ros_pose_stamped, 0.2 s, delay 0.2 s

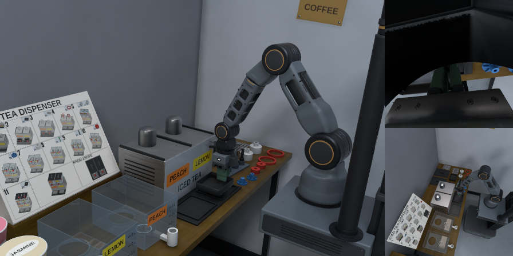R 432 -44 52, 0 0 -100, 1 -100 0, 8. Base. Camera -197 1230 733, 49 -81 -33, -84 -54 6
pose: {position: {x: 0.4319, y: -0.0442, z: 0.0524}, orientation: {x: -1.000, y: -0.004, z: 0.002, w: 0.001}}
gripper: {position: 0.0079}
base: {forward: 0.0000, left: 0.0000, turn_left: 0.000}

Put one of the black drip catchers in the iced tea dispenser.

pose: {position: {x: 0.4319, y: -0.0604, z: 0.0464}, orientation: {x: -1.000, y: -0.004, z: -0.002, w: 0.005}}
gripper: {position: 0.0002}
